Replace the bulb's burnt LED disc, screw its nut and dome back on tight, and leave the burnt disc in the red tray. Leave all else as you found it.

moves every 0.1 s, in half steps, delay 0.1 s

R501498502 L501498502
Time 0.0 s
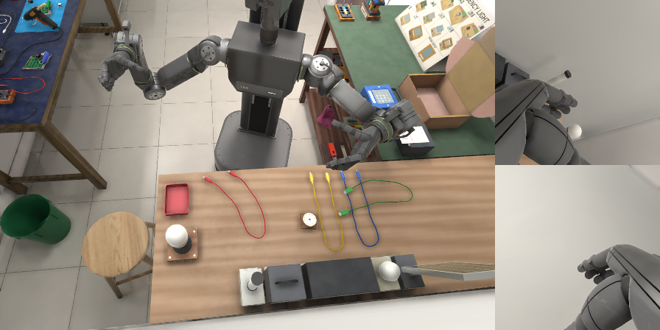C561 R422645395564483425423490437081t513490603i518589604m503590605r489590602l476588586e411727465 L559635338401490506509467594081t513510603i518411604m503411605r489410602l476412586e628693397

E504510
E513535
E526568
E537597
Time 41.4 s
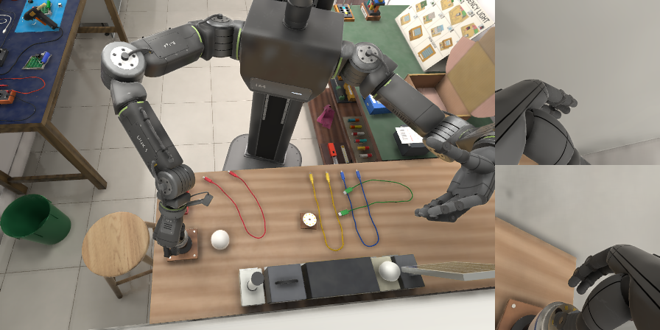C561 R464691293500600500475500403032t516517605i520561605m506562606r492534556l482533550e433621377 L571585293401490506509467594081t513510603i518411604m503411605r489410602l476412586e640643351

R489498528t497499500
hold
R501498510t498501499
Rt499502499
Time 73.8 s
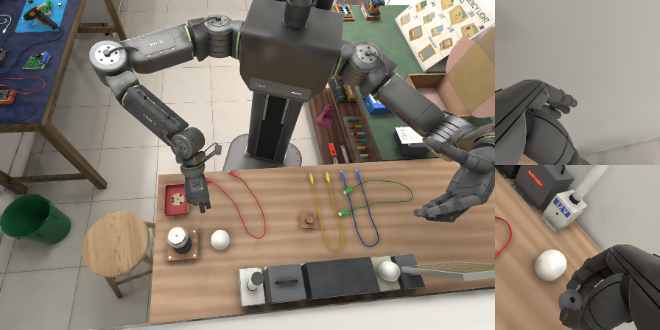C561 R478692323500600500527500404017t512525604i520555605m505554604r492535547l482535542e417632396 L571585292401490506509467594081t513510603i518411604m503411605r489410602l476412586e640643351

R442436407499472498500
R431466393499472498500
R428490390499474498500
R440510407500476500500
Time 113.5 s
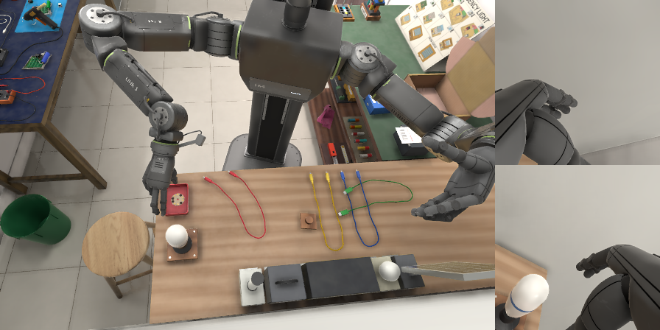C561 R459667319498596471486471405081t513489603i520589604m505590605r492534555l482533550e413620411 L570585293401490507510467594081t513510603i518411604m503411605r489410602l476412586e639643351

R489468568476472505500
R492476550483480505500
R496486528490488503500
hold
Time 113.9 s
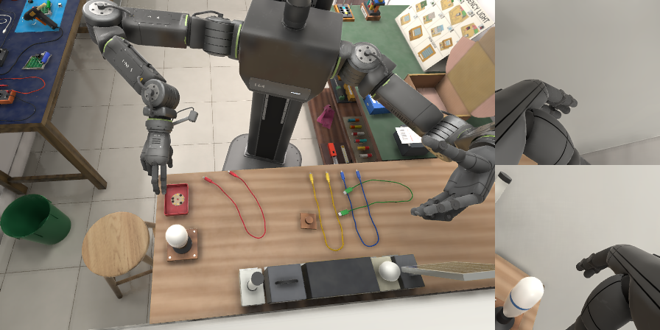C561 R457663327500592461498461408081t513489603i520589604m505590605r492534555l482533550e410626423 L570585293401490507510467594081t513510603i518411604m503411605r489410602l476412586e639643351

R499498504
hold
hold
hold
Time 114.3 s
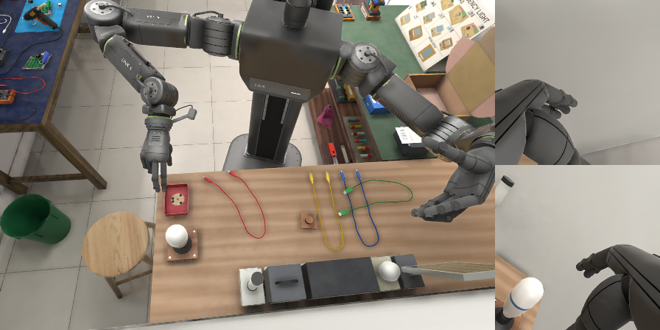C561 R457662328500592460499460408081t513489603i520589604m505590605r492534555l482533550e410627426 L570585292401490507510467594081t513510603i518411604m503411605r489410602l476412586e639643351

hold
hold
hold
hold
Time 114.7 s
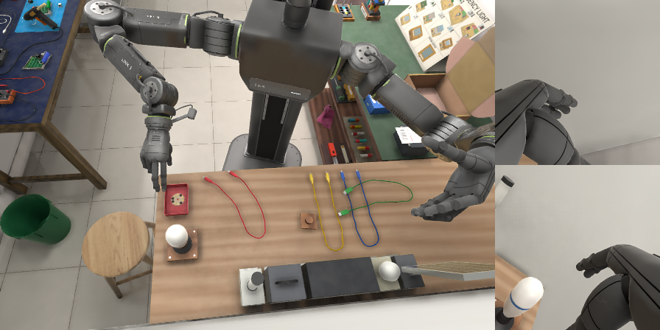C561 R457662328500592460499460408081t513489603i520589604m505590605r492534555l482533550e410627426 L570585293401490507510467594081t513510603i518411604m503411605r489410602l476412586e639643351

hold
hold
hold
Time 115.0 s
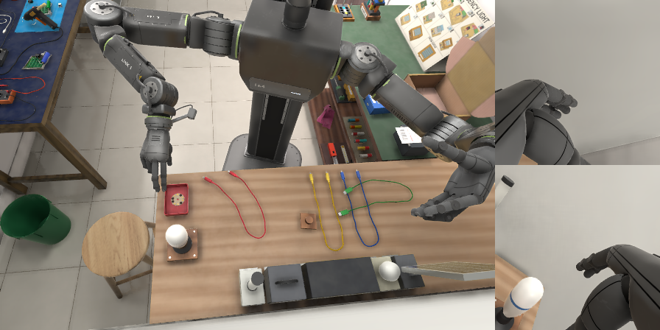C561 R457662328500592460499460408081t513489603i520589604m505590605r492534555l482533550e410627426 L570585293401490507510467594081t513510603i518411604m503411605r489410602l476412586e639643351

hold
hold
hold
hold
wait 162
done
